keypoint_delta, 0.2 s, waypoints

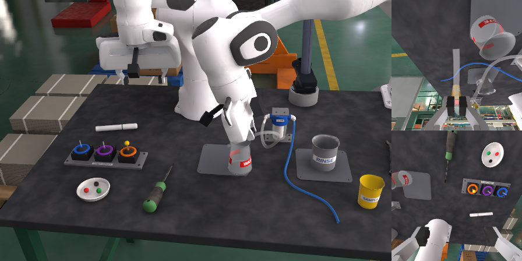R -158 465 971, 0 100 0, -100 0 5, 80. L 106 563 849, 36 93 -9, 25 0 97, 7. Camera 736, -3 54 84, 100 5 0

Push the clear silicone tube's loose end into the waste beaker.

L493500520515491472513491486
